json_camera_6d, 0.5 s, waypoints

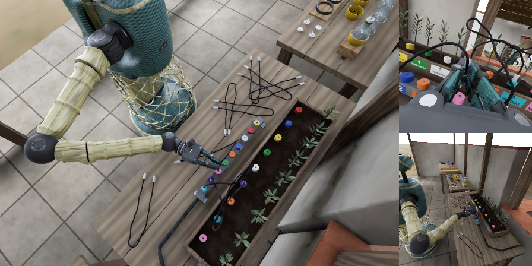R 71 130 1010, 89 39 -24, -45 82 -34, 11. Camera 1100, -5 -41 -91
{"arm": {"position": [0.071, 0.130, 1.010], "rotation": [-0.064, -0.408, -0.911, -0.453, 0.825, -0.338], "gripper": 0.011}}

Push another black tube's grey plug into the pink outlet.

{"arm": {"position": [0.071, 0.141, 1.020], "rotation": [-0.064, -0.408, -0.911, -0.454, 0.825, -0.337], "gripper": 0.000}}
